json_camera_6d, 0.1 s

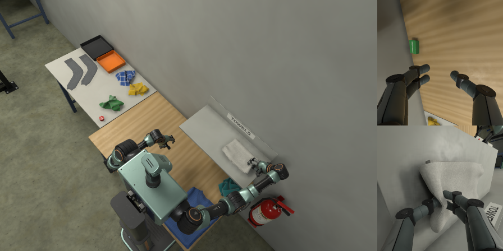R 401 253 1660, -52 -4 85, -46 -83 -32, 3, tips 0 -8 142, 12 11 145, -12 13 146. L -144 131 1864, 26 27 93, -79 61 4, 40, tips 0 29 145, 12 -28 147, -12 -28 147. Base. Camera 1944, 10 -50 -86
{"right": {"position": [0.401, 0.253, 1.660], "rotation": [-0.716, 0.562, -0.415, -0.464, -0.826, -0.319], "gripper": 0.003, "thumb": [0.000, -0.008, 0.142], "index": [0.012, 0.011, 0.145], "middle": [-0.012, 0.013, 0.146]}, "left": {"position": [-0.144, 0.131, 1.864], "rotation": [0.557, 0.744, -0.369, -0.790, 0.612, 0.042], "gripper": 0.040, "thumb": [0.000, 0.029, 0.145], "index": [0.012, -0.028, 0.147], "middle": [-0.012, -0.028, 0.147]}, "base": [0.000, 0.000, 0.000]}

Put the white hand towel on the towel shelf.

{"right": {"position": [0.399, 0.251, 1.659], "rotation": [-0.716, 0.562, -0.414, -0.460, -0.826, -0.327], "gripper": 0.000, "thumb": [0.000, 0.008, 0.133], "index": [0.012, -0.004, 0.138], "middle": [-0.012, -0.004, 0.138]}, "left": {"position": [-0.144, 0.131, 1.864], "rotation": [0.557, 0.744, -0.369, -0.790, 0.612, 0.042], "gripper": 0.040, "thumb": [0.000, 0.030, 0.146], "index": [0.012, -0.028, 0.147], "middle": [-0.012, -0.028, 0.147]}, "base": [0.000, 0.000, 0.000]}
